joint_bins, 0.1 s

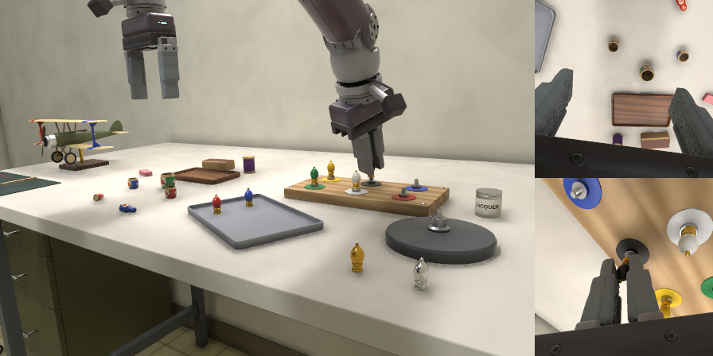R joints -11 79 5 32 0 41 -62, 709 -59 55, 37 7 -93, -89 29 -34, 13. L joints 6 20 30 81 0 49 -6, 484 234 189, 0 0 -100, 0 100 0, 94. Torso joints 694. Camera 103 -427 188, 68 70 -21, 71 -71 -4

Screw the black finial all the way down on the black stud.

128 127 129 129 128 127 174 0 128 128 128 128 128 128 128 255 128
